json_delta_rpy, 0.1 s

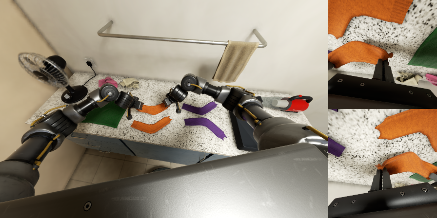R 584 -119 368, 41 19 -89, -43 90 0, 4. L 595 76 368, 43 -24 -87, 49 87 0, 4. Base. Head -10 55. Camera 121 -12 979, 56 -10 -82, -17 -98 0

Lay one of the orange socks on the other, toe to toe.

{"right": {"position": {"x": -11.9, "y": 3.3, "z": -0.1}, "rotation": {"roll": -0.2, "pitch": 0.1, "yaw": 0.4}}, "left": {"position": {"x": -12.9, "y": 3.7, "z": 0.0}, "rotation": {"roll": 0.0, "pitch": 0.2, "yaw": 0.2}}}
